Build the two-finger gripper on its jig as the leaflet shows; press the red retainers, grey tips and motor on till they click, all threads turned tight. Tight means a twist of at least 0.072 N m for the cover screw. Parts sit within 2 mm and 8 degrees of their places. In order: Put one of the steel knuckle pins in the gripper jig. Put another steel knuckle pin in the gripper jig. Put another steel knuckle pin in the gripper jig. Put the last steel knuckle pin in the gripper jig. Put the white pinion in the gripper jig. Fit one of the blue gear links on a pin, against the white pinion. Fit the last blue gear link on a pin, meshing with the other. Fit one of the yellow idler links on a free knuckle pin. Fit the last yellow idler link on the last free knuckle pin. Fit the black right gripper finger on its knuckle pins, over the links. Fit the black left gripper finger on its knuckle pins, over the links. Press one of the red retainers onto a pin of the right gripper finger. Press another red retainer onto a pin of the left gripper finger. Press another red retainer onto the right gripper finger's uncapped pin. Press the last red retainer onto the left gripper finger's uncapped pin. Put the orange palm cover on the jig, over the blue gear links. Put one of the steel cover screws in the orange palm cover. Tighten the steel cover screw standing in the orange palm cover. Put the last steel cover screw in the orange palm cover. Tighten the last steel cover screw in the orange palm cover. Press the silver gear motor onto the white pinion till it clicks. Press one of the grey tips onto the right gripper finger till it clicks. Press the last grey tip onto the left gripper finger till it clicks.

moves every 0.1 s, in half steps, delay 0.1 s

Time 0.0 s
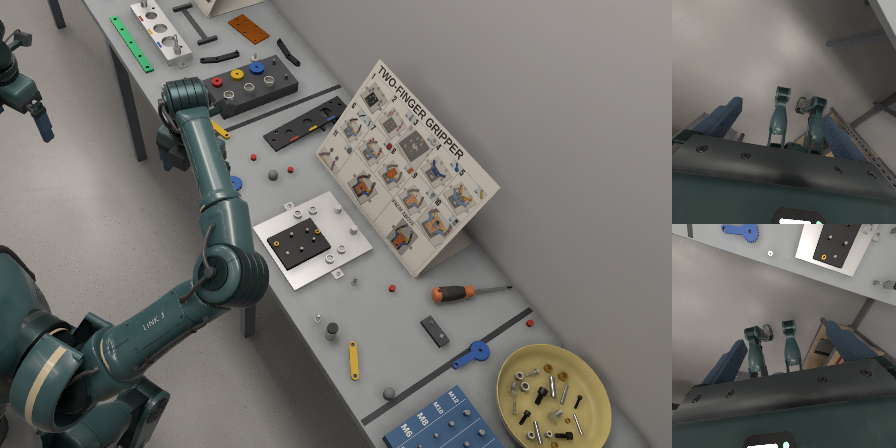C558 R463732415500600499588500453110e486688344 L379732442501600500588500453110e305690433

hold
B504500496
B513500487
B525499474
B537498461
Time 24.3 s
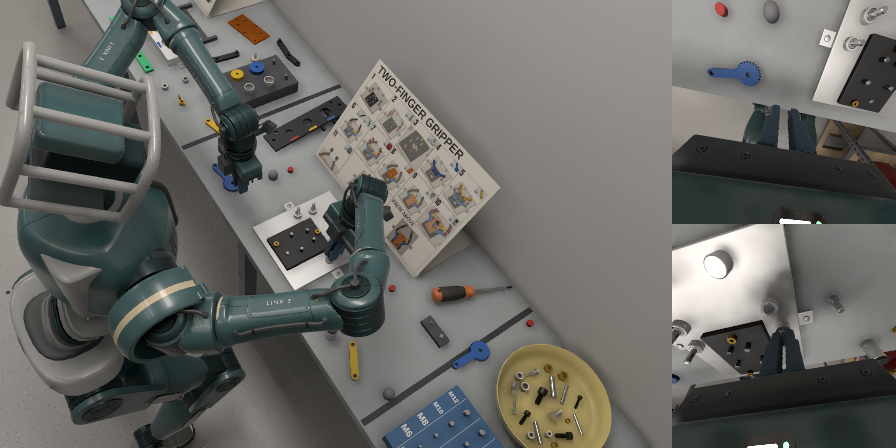C558 R533793412474595483555500416007e536720350 L481777445501600500554500416013e432699498

hold
hold
hold
R500502500500500500510
R500502500500500500507
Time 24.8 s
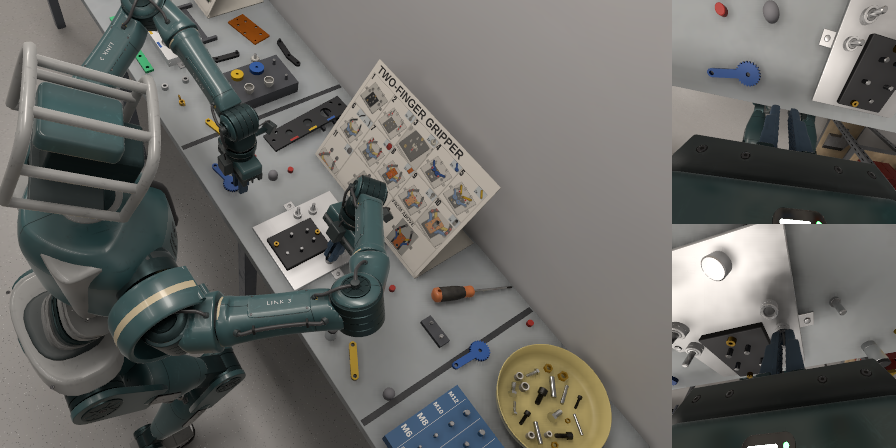C558 R533793412474595483555500416007e536720350 L481777445501600500554500416013e432699498

hold
hold
R500498500
R500478500
R502452498
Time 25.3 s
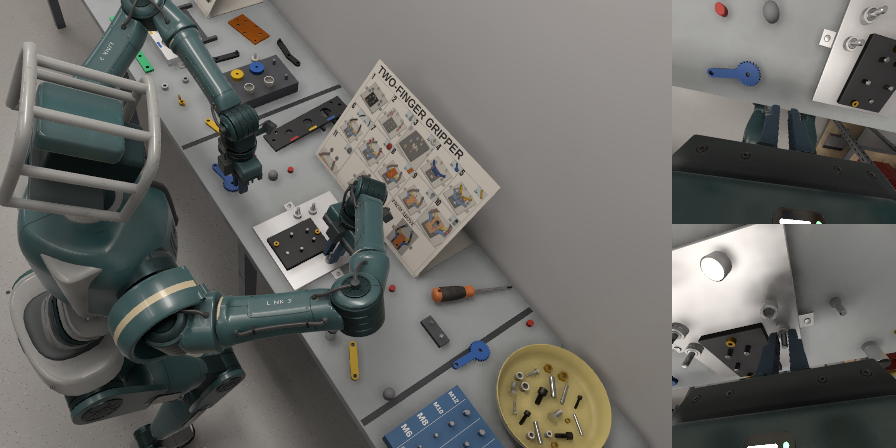C558 R533793412474595483555500416014e536719350 L481777445501600500554500416013e432699498

R513454487
R528470473
R546488458502502500500
R557496447502502500507e500502458
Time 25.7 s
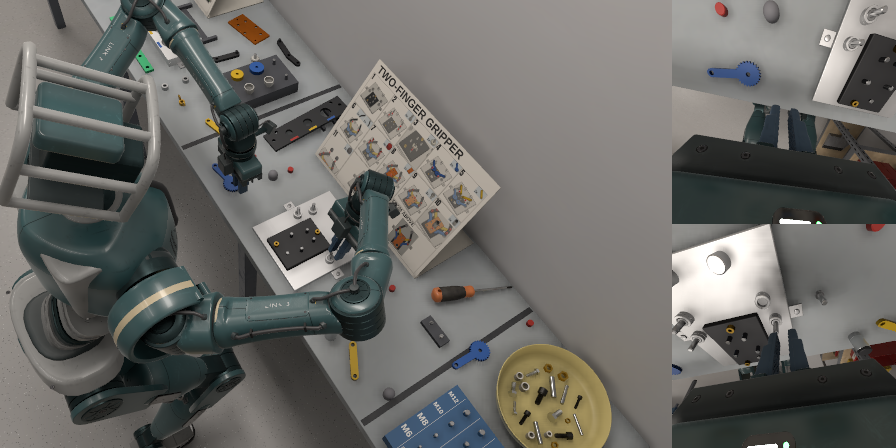C558 R538785408474595483555500416014e536717343 L481777445501600500554500416013e432699498

R550510453e499502470
R535520469
R518526482
R507526493
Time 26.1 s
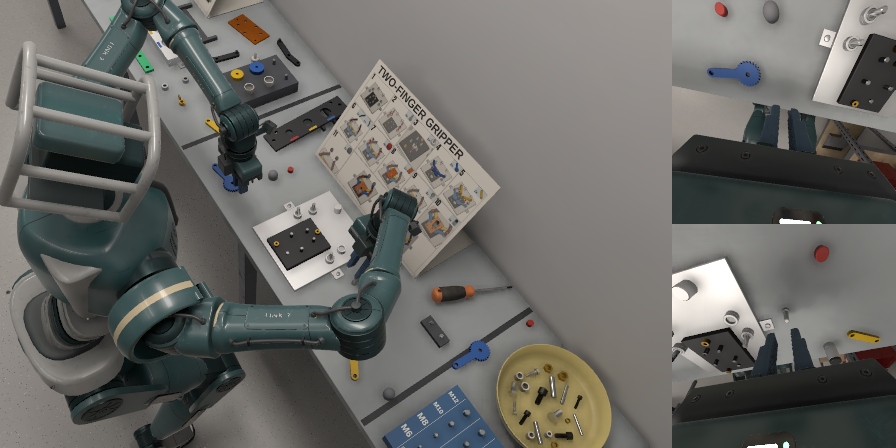C558 R547787399474595484554501416021e536719339 L481777445501600500554500416013e432699498

R502516500
hold
hold
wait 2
R498510502
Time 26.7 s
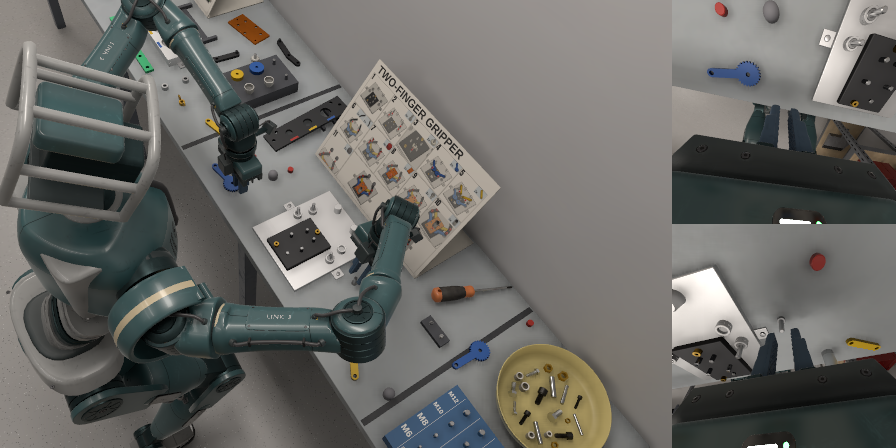C558 R548790399474595484554501416021e536720339 L481777445501600500554500416013e432699498

R498520502
R498524500498500500500
R500524500
R500522500
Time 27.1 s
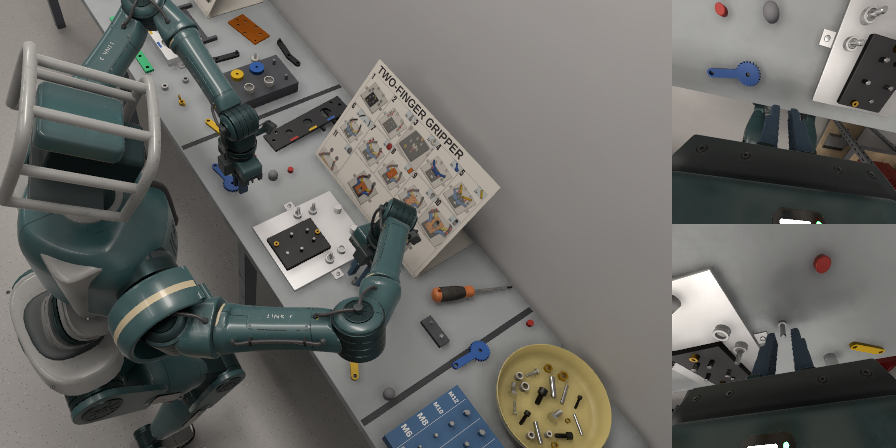C558 R547794399474595483554500416021e537722340 L481777445501600500554500416013e432699498

R500516500
hold
R500502500
R500500500500500500480
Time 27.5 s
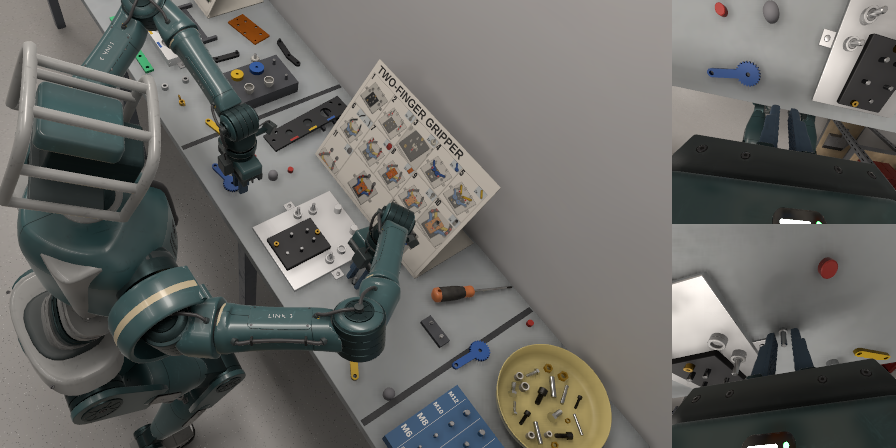C558 R547797399474595483554500416021e537723340 L481777445501600500554500416013e432699498

hold
hold
hold
hold
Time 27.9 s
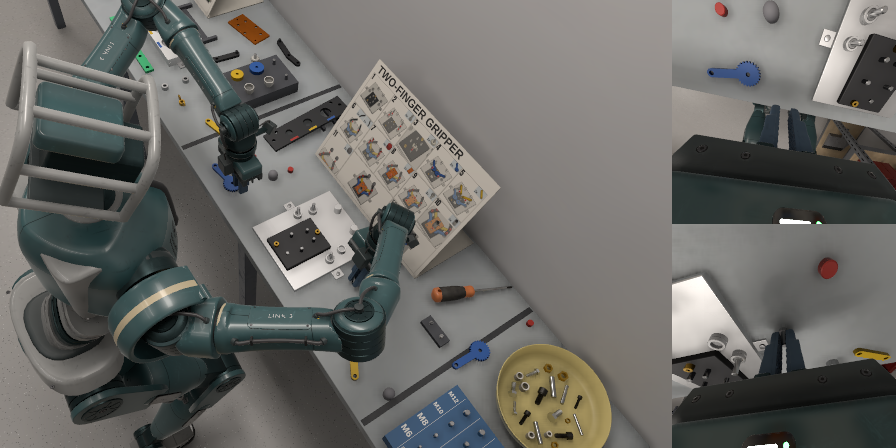C558 R547797399474595483554500416007e537723340 L481777445501600500554500416013e432699498

hold
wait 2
R500482500
R500466502
R495460511
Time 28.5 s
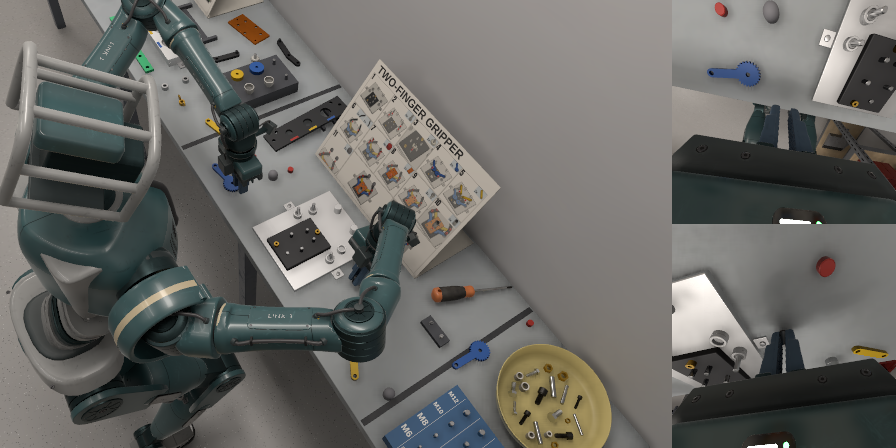C558 R547793399474595483554500416007e536721340 L481777445501600500554500416013e432699498

R490464525
R481478552e498484544
R473492575
R472498573
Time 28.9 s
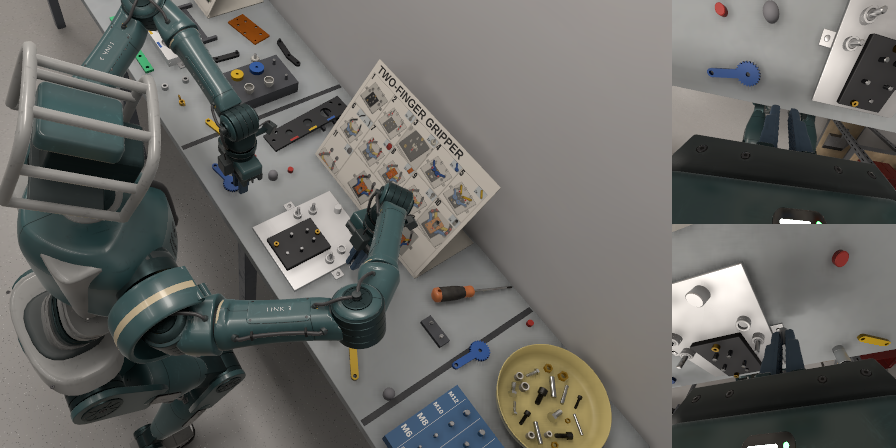C558 R543788410474595483554500416007e536719349 L481777445501600500554500416013e433699498

R477502558502500500500
R487506537
R494510519
R499508506
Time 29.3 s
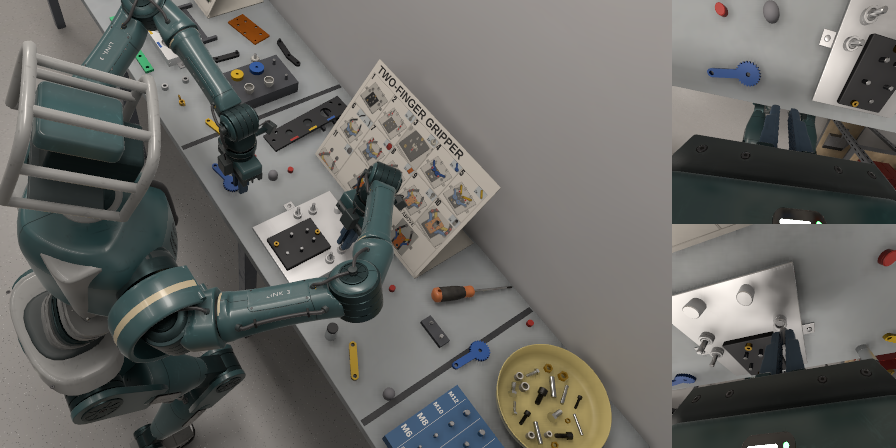C558 R540789419474595484554500416007e535720356 L481777445501600500554500416013e433699498

hold
R500500500
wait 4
R500502500
R500508500
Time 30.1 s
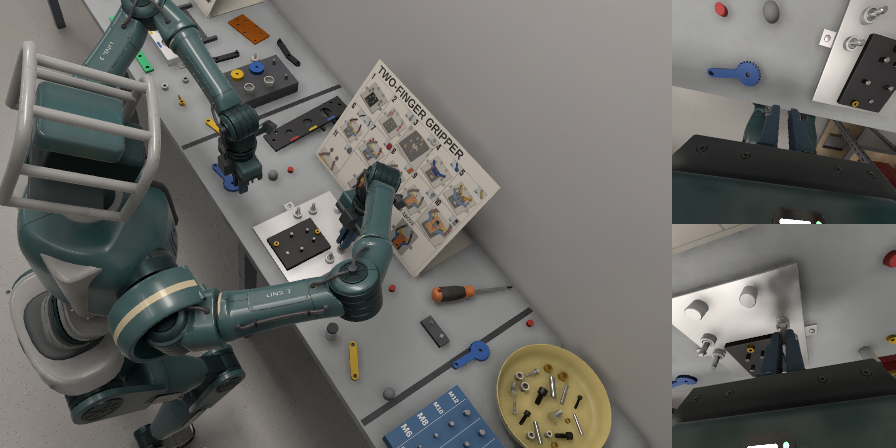C558 R540790419474595484554500416007e536720357 L481777445501600500554500416013e432699498

R500510498
R500508498
R500508500
R500508500
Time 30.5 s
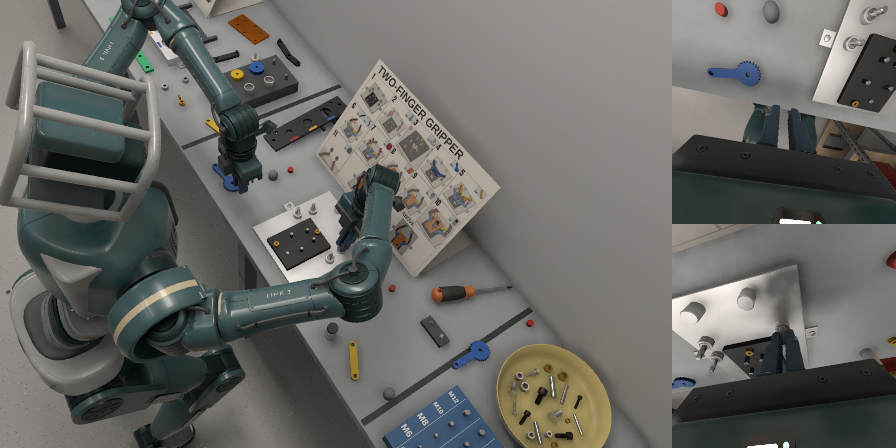C558 R540792419474595484554500416007e536721357 L481777445501600500554500416013e432699498

R500508500
R500508500
R500506500
hold
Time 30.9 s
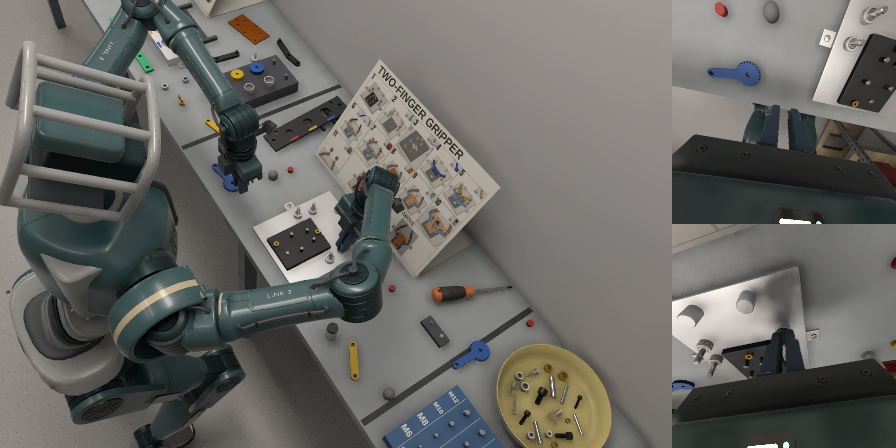C558 R540793419474595484554500416007e536722357 L481777445501600500554500416013e432699498

hold
R500500500
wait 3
R500500500500500500510
R500500500500500500507
hold
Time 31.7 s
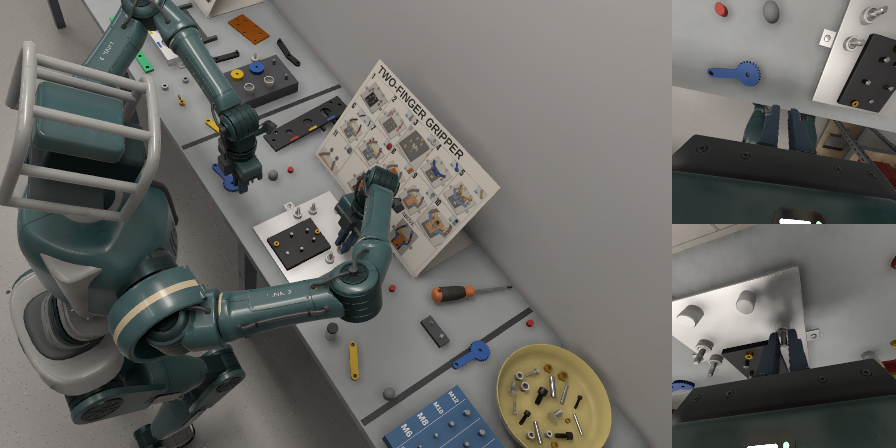C558 R540793419474595484554500416014e536722357 L481777445501600500554500416013e432699498

hold
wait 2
R500474500 L500500522502498500507
R500450500 L500502548502494500500
R498448500 L499502578504490498500
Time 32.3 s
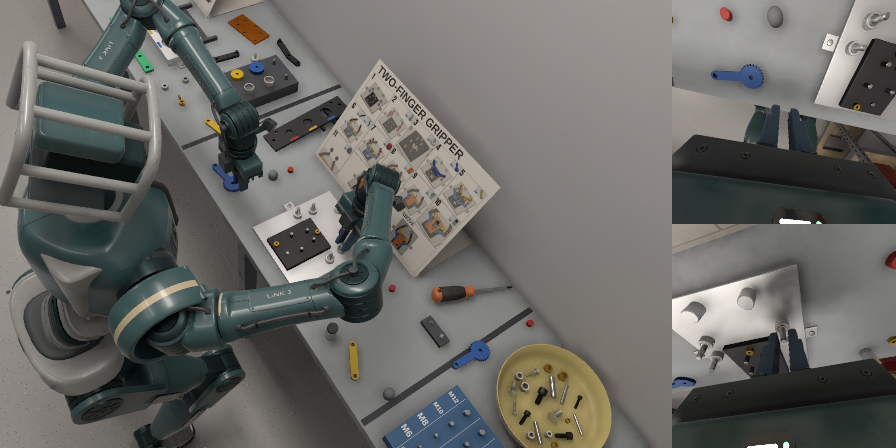C558 R540788419474595484554500416014e535719356 L481777450501600501556500417013e430700500

R498458500 L501504602506488495500
R500462500 L503504616508488495500e439514534
R500464500 L501504620508488495500e440512528
R500472500 L501502622508486495500
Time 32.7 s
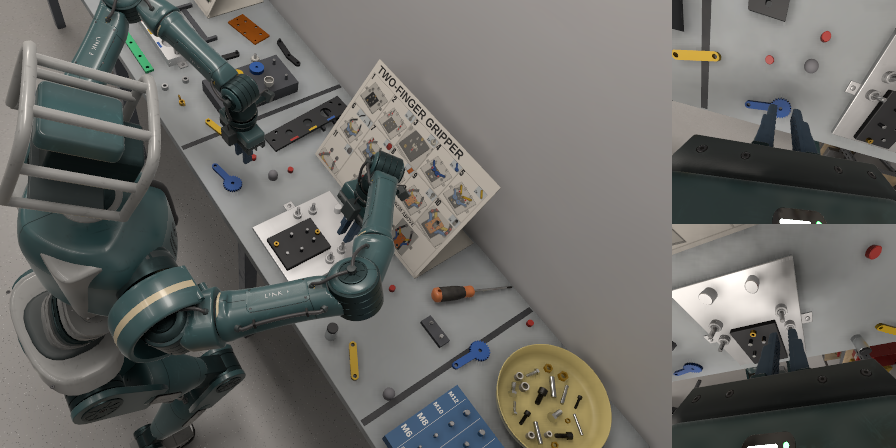C558 R540778419475595484554500416014e535716355 L481778478504600507564502423020e416703507

R500482500 L501502622508486495500
L503504622508486495500
R500498500 L503504622508486495500e465518513
L503504620508486495500e473512509
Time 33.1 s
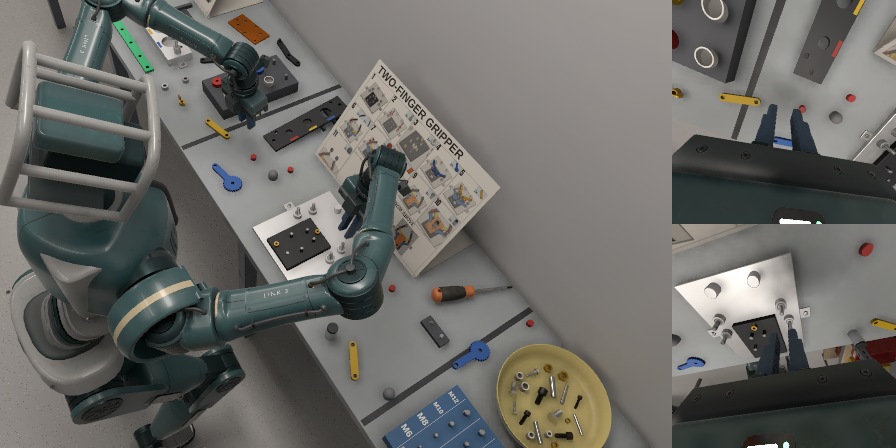C558 R540776419474595484554500416014e534715355 L482779502506599511571504430020e407708512

L503502620507486493500
L503502622505486493500
L503504622505486493500
L503504620507486493500e499530510
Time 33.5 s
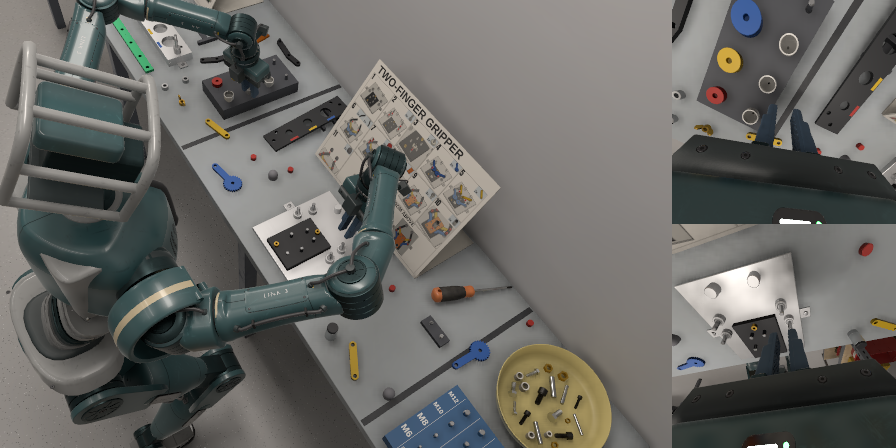C558 R540776419474595484554500416014e534715355 L482779529509598516579503438020e403713514

L503502620507486493500
L503504622507486493500
L507502620507486491500
L506502612505488491500
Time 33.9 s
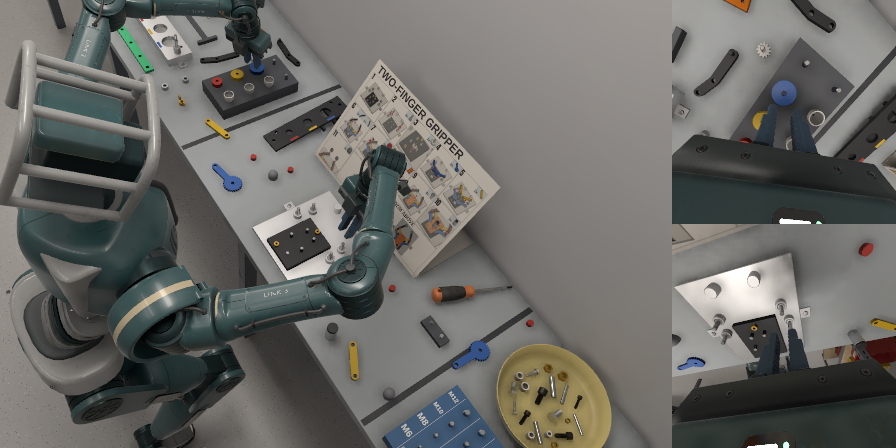C558 R540776419474595484554500416014e534715355 L482780556511597522585502448020e407718515

L505504600505490493500
L505512576506492495500
L507522554504494496500
L507532530
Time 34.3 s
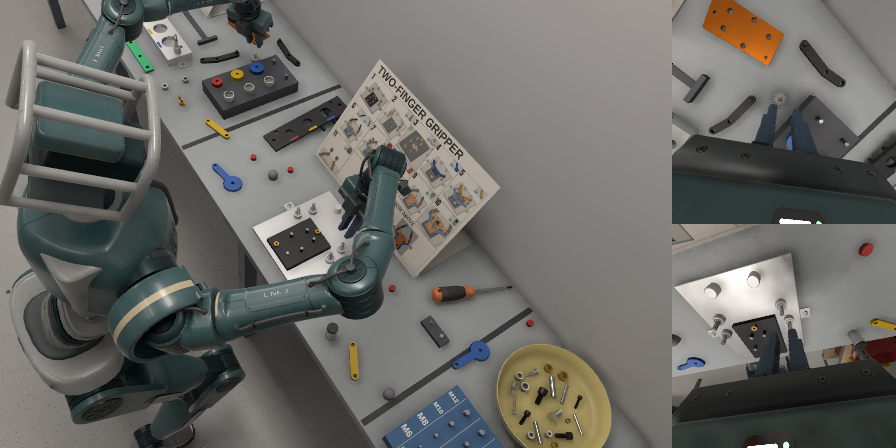C558 R540776419475595484554500416014e534715355 L482783574513596526588500453020e415724514

L503538514502498498500
L503534506
L502526500
L502514498
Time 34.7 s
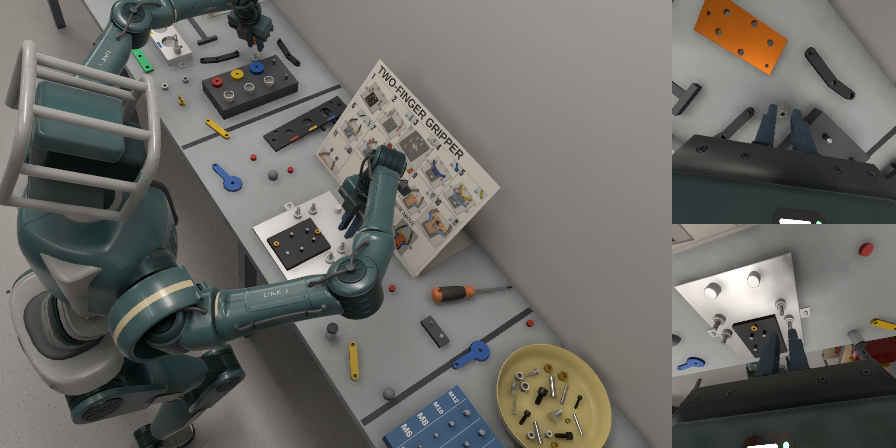C558 R540776419474595484554500416014e534715355 L482790576514595526589500454020e417728514

hold
hold
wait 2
L498512496
L495524494502500500500
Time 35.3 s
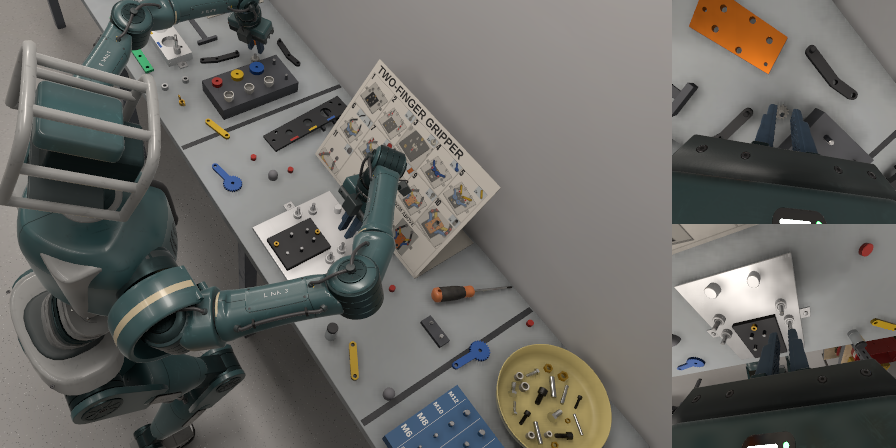C558 R540776419474595484554500416014e534715355 L482792575514595527589500454020e416728514

L496526496
L498522498
L500512500
hold
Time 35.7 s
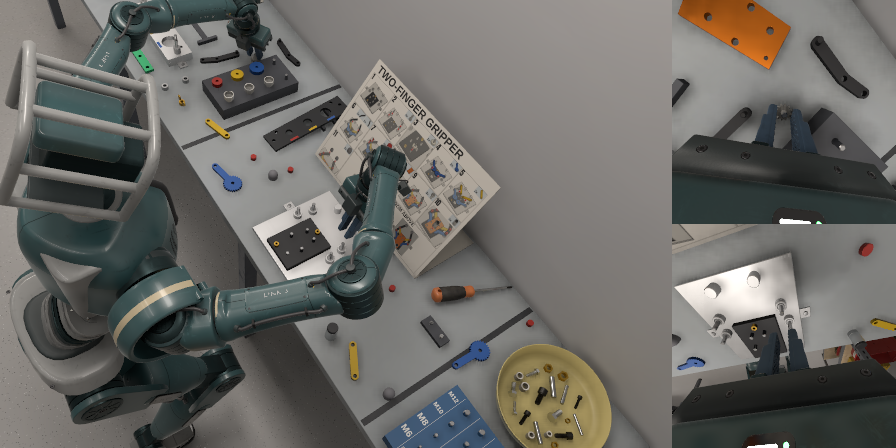C558 R540776419474595484554500416014e534715355 L481796575514595527589500454020e415730515

hold
L500500500500500500480
hold
hold
hold
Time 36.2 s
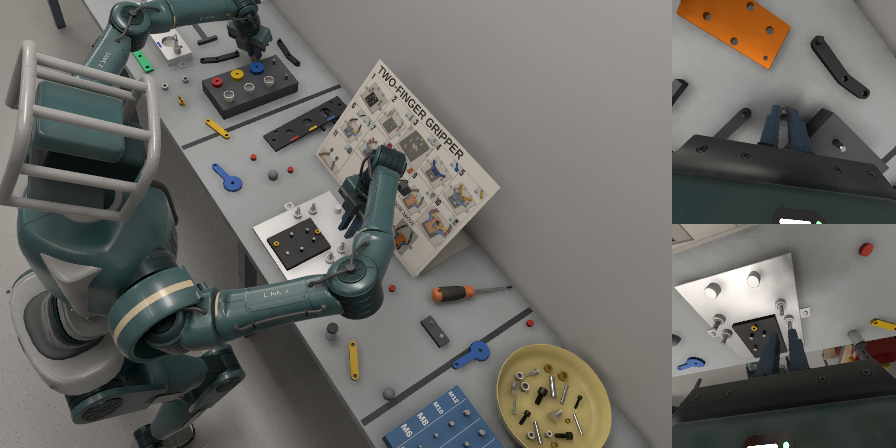C558 R540776419474595484554500416014e534715355 L481796575514595527589500454007e415730515

hold
hold
R519500492502500496500 L500482500
R541500482503502492500 L500464500
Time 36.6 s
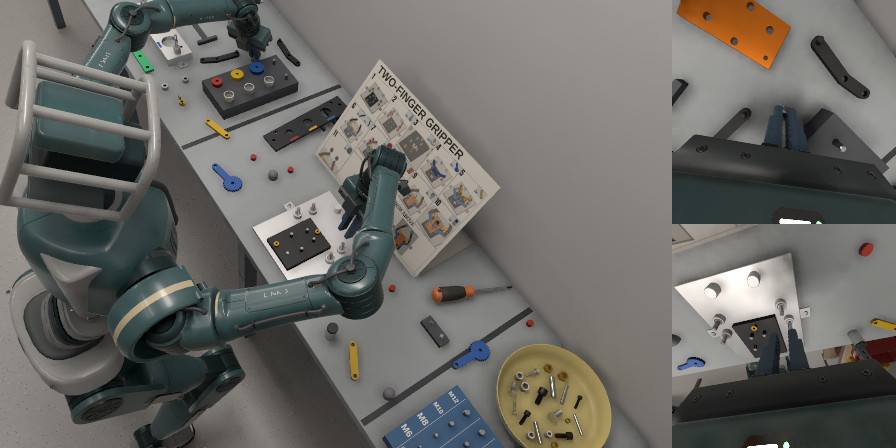C558 R541776418476596484554500416014e535715355 L481795575514595527589500454006e415729515

R568500470505506489500 L500448500
R591500462507508485500e501498472 L500442496
R602500457509510483500 L504436478498492500500e496462496
R604500456509510483500 L508436453494482501500e491454493
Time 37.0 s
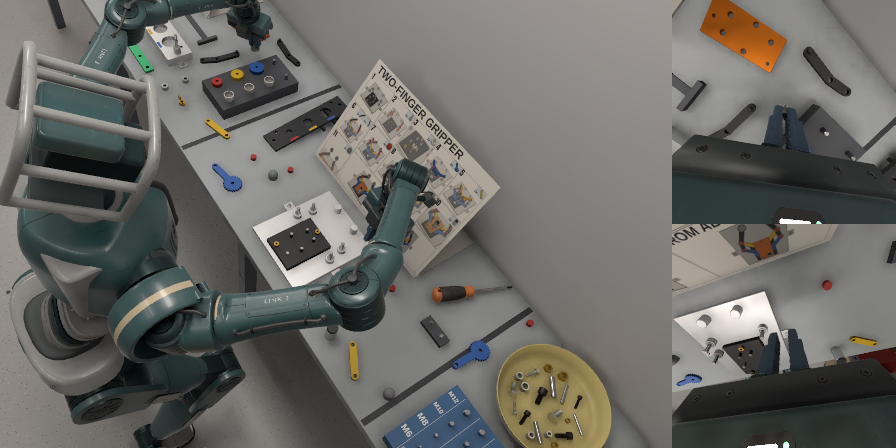C558 R560776411485598490549499413014e535715348 L482782573513595527590500456006e414723514

R602500457509508483500 L515458418492470501500
R595500459509508483500 L518488390490460501500
R579500467507508485500 L517500378490456501500
R562500474505506489500 L519500376488454499500
